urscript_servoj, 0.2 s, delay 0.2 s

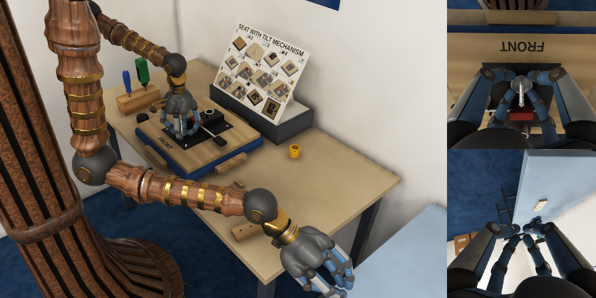R joints 20 -11 35 101 -2 -44 -9, 362 -770 940, 35 -66 -67, 60 -39 70, 15, tips 0 -17 179, 17 0 179, 0 17 179, -17 0 179. L joints 48 45 -120 104 38 -80 30, 451 65 886, 0 0 -100, -72 70 0, 44, tips 0 31 179, 31 0 179, 0 -33 179, -33 0 179. Torso joints 624. Base. Camera -158 -1012 1772, 47 62 -62, 79 -61 -2
servoj([0.3510, -0.1947, 0.6078, 1.7671, -0.0323, -0.7728, -0.1593]) # right
rq_move(236) # right
set_thumb([0.000, -0.017, 0.179]) # right
set_index([0.017, 0.000, 0.179]) # right
set_middle([0.000, 0.017, 0.179]) # right
set_ring([-0.017, 0.000, 0.179]) # right
servoj([0.8350, 0.7929, -2.0952, 1.8189, 0.6705, -1.3979, 0.5160]) # left
rq_move(197) # left
set_thumb([0.000, 0.031, 0.179]) # left
set_index([0.031, 0.000, 0.179]) # left
set_middle([0.000, -0.033, 0.179]) # left
set_ring([-0.033, 0.000, 0.179]) # left
set_torso([0.624])
set_base([0.000, 0.000, 0.0000])

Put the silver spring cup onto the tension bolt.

servoj([0.3006, -0.2140, 0.5436, 1.8170, -0.0092, -0.8818, -0.1717]) # right
rq_move(188) # right
set_thumb([0.000, -0.037, 0.179]) # right
set_index([0.037, 0.000, 0.179]) # right
set_middle([0.000, 0.037, 0.179]) # right
set_ring([-0.036, 0.000, 0.179]) # right
rq_move(193) # left
set_thumb([0.000, 0.032, 0.179]) # left
set_index([0.034, 0.000, 0.179]) # left
set_middle([0.000, -0.035, 0.180]) # left
set_ring([-0.035, 0.000, 0.179]) # left
set_base([0.000, 0.000, -0.0002])
